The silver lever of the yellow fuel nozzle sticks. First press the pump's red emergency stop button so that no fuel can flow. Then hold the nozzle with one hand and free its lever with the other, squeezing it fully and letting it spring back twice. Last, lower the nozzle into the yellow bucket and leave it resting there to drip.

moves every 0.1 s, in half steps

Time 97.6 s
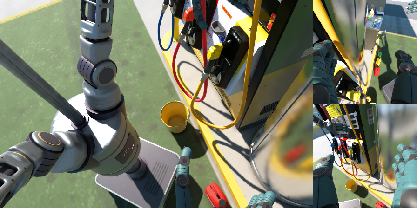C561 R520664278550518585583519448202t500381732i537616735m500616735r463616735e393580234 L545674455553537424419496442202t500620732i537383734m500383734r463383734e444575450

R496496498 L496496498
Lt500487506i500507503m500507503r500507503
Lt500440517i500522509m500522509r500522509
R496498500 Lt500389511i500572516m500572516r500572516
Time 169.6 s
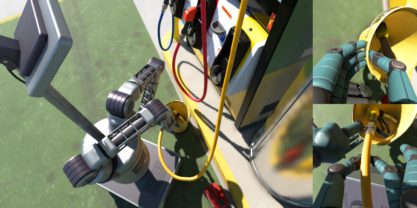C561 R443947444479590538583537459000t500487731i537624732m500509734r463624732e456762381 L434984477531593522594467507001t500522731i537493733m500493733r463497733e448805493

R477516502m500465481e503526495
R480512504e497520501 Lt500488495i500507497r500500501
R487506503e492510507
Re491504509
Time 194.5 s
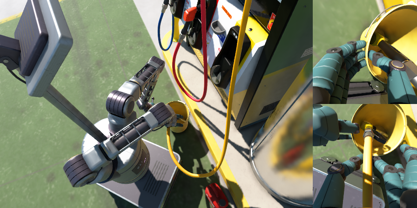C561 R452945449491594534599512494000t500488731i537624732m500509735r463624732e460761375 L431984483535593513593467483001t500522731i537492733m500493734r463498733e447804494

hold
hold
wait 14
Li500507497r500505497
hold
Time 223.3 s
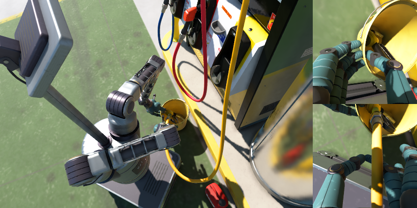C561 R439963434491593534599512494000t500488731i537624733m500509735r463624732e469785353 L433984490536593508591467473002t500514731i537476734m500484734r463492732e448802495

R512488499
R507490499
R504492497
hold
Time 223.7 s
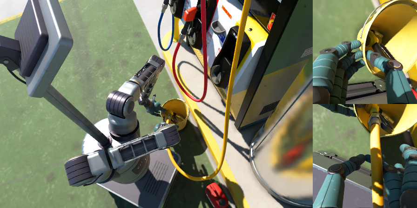C561 R441962433491593534599512495000t500488731i537624733m500509735r463624732e470783353 L433984490536593508591467473002t500514731i537476734m500484734r463493732e448802495

hold
hold
hold
hold
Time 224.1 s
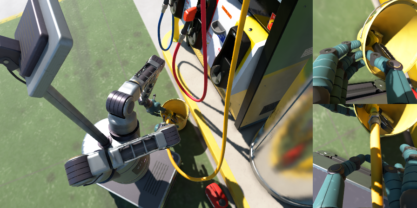C561 R441962433491593534599512494000t500488731i537624733m500509735r463624732e470783353 L433984490536593508591467473002t500514731i537476734m500484734r463493732e448802495

hold
hold
hold
hold
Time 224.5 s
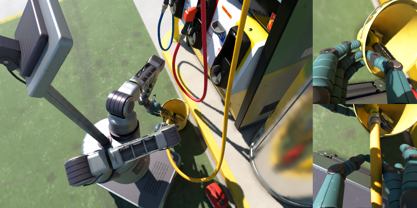C561 R441962433491593534599512494000t500488731i537624733m500509735r463624732e470784353 L433984490536593508591467473002t500514731i537476734m500484734r463493732e448802495

hold
hold
hold
hold
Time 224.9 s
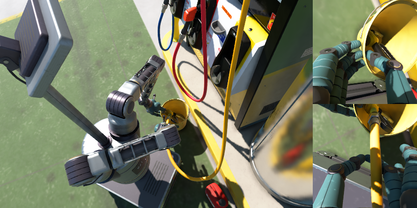C561 R441962433491593535599512494000t500488731i537624733m500509735r463624732e470784353 L433984490536593508591467473002t500514731i537476734m500484734r463493732e448802495

hold
hold
hold
hold
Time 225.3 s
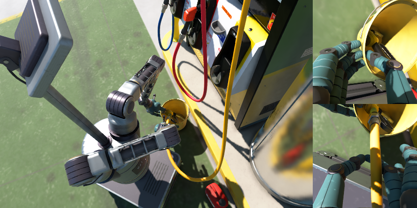C561 R441962433491593535599512494000t500488731i537624733m500509735r463624732e470784353 L433984490536593508591467473002t500514731i537476734m500484734r463493732e448802495

hold
hold
R500496500
Lm500509497r500501500
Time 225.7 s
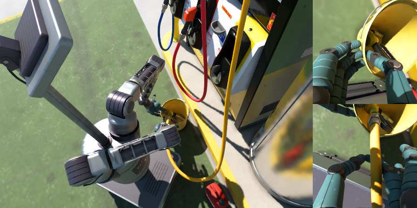C561 R441962433491593535599512494000t500488731i537624733m500509735r463624732e470784353 L433984490536593508591467473002t500514731i537476734m500484734r463493732e448802495

hold
hold
hold
hold
hold
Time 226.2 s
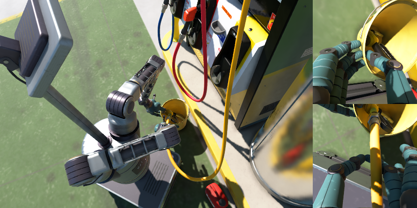C561 R441962433491593535599512494000t500488731i537624733m500509735r463624732e470784353 L433984490536593508591467473002t500514731i537476734m500484734r463493733e448802495

hold
hold
hold
hold
hold
hold
hold
hold
hold
hold
hold
hold
hold
hold
hold
hold
hold
hold
hold
hold
hold
Lt500490495m500510496
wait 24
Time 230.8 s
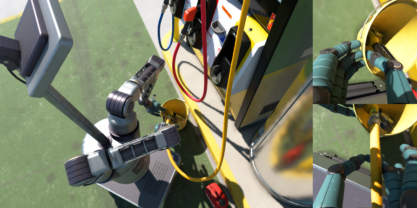C561 R441962433491593535599512494000t500488731i537624733m500509735r463624732e470784353 L433984490536593508591467473002t500514731i537476734m500484734r463493732e448802495

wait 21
Lt500490496r500501499
hold
hold
hold
hold
hold
hold
hold
hold
hold
hold
hold
hold
hold
Lm500511495
hold
hold
hold
hold
R502498510
R505504525
R509510540 Lr500499500
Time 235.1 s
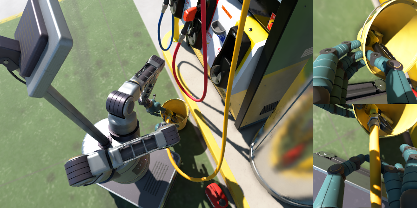C561 R442962436491593535599512494000t500488731i537624733m500509735r463624732e469784355 L433984490536593508591467473002t500514731i537476734m500485734r463494732e448802495

R514516554
R518518558 Lr500501500
R521516557
R522512546
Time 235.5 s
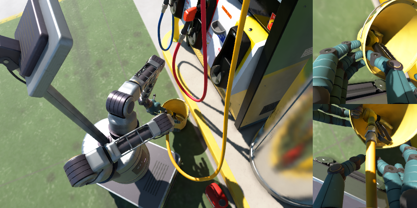C561 R445967448490593534599513494000t500488731i537624733m500509735r463624732e458784373 L433984490536593508591467473002t500514731i537476734m500485734r463494732e448802495

R521506535
R518492518503498495500t500516492i500493503m500473485r500491503 L501496498
R515478505502496492500t500510495i500489504m500481490r500488505 L500496496
R515462496502496492500t500505497i500488504m500489494r500488504 L501496494
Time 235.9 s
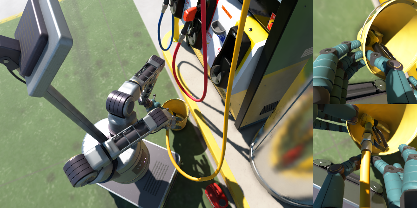C561 R449966452491594534599510496000t500488731i537618735m500509735r463617735e454782379 L433984490536593508591467473002t500514731i537476734m500485734r463494732e448802495

R516450495502494492500i500494502m500487494r500494502 L500496491
R517442493503490490500t500514493i500508497m500473486r500509496 L499496488
R517438488502488487500t500520490i500512495m500462479r500513495 L497496487
R516440486502488487500 L497496487
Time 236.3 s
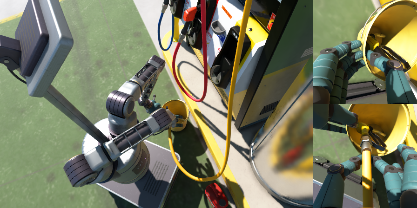C561 R453957451497594535600503503000t500489730i537619734m500510735r463619734e460775373 L433984488536593508590467473001t500514731i537477733m500485734r463493732e448803494

R520448487504486488500 L496496489
R530464488502484487500 L497496487
R537478489503482486500t500520491 L499498484
R546482489503480481500 L501498480
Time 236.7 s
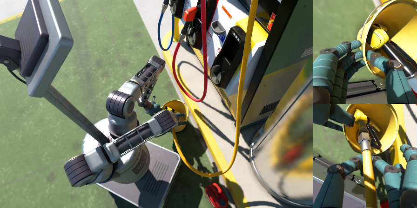C561 R458951449502594535599494512000t500489730i537624732m500510735r463624732e464770368 L432984486536593508591468473001t500514731i537476734m500485734r463493732e449803494

R554482486504478478500 L500498478
R555482487504480478500 L495498478e495508497
R552484485503482479500e519518462 L495498479e492508498
R541486489504486484500e517508466 L496498485
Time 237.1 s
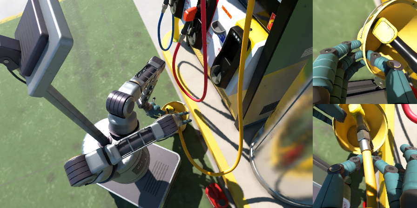C561 R471949446511592538593477529000t500489730i537624732m500511735r463624732e468771361 L432984482536593509591467473001t500514731i537477733m500485734r463494732e448804493

R529488492503490490500 L498498490
R513490495503496495500 L498498495
hold
R498490499
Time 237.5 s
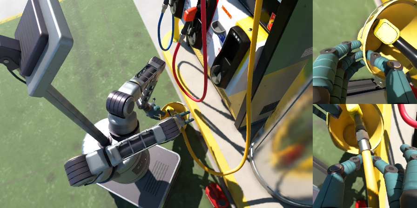C561 R475949445513591540590473533000t500489730i537624732m500511735r463624732e470772358 L432984480536593509591467473001t500514731i537477733m500485734r463493732e448805493

Lm500510496r500502499
hold
hold
L498496499
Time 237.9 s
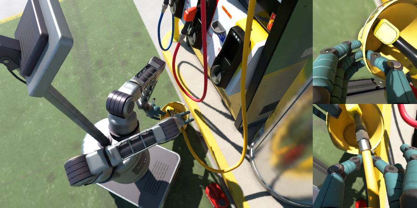C561 R475949445513591540590473533000t500489730i537624732m500511735r463624732e470772359 L432984480536593508590467473001t500514731i537477733m500485734r463494732e448805493

hold
hold
hold
hold
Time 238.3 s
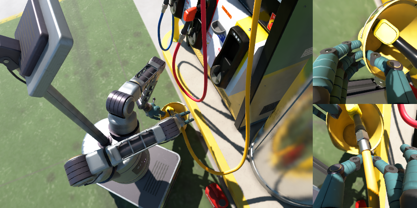C561 R475949445513591540590473533000t500489730i537624732m500511735r463624732e470772359 L432984480536593508590467473001t500514731i537477733m500485734r463494732e448805493

hold
hold
hold
hold
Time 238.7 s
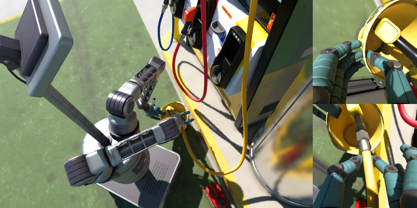C561 R475949445513591540590473533000t500489730i537624732m500511735r463624732e470772359 L432984480536593508590467473001t500514731i537477733m500485734r463494732e448805493

hold
hold
hold
hold
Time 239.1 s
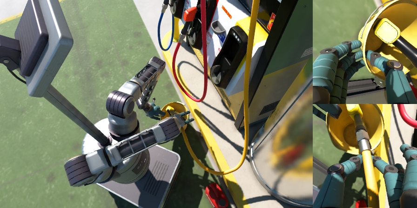C561 R475949445513591540590472533000t500489730i537624732m500511735r463624732e470772359 L432984480536593509590467473001t500514731i537478733m500485734r463494732e448805493

hold
hold
Lt500491496i500503499r500503498
hold
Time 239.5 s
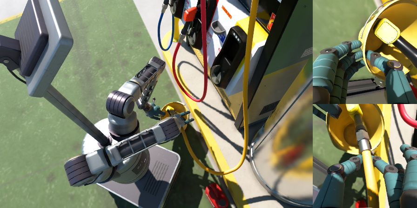C561 R475949445513591540590472533000t500489730i537624732m500511735r463624732e470772359 L432984480536593509590467473001t500514731i537478733m500485734r463494732e448805493

hold
hold
hold
hold
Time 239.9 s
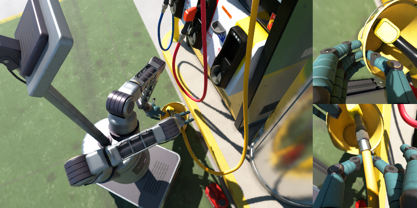C561 R475949445513591540590473533000t500489730i537624732m500511735r463624732e470772359 L432984480536593508590467473001t500514731i537478733m500485734r463494731e449805493

hold
hold
hold
hold
